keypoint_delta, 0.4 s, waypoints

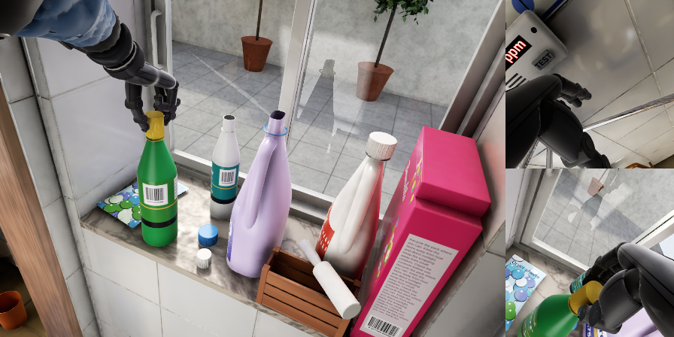R -163 315 597, 1 100 2, 57 -2 82, 25, tips 14 26 123, 25 67 124, 6 69 123, -13 40 59. L -756 153 877, 0 100 0, -40 0 -92, 96, tips 17 13 122, 29 -106 123, 6 -107 125, -18 -107 121. Camera 630, 6 56 82, 99 -11 0

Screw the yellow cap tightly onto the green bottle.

R504522499493499528502500462t508539483i498479493m500480492r500501498 L501500501500500500500500500
